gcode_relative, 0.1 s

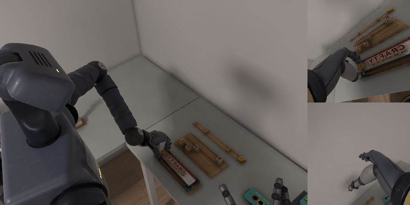R 417 -276 1306, 50 87 3, 85 -50 20, 96, tips 15 -12 123, 21 106 124, 4 106 125, -13 107 122, -28 104 102. L 406 232 867, 5 1 -100, -95 -31 -5, 30, tips 15 -24 124, 23 -70 126, 6 -70 126, -10 -40 66, -21 -39 59. Camera 145 -516 1878, 24 70 -67, 90 -42 -12

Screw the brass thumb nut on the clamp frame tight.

T2 G91 G1 X-0.4 Y0.1 Z-0.2 A0.1 B0.0 C11.5 S30.9
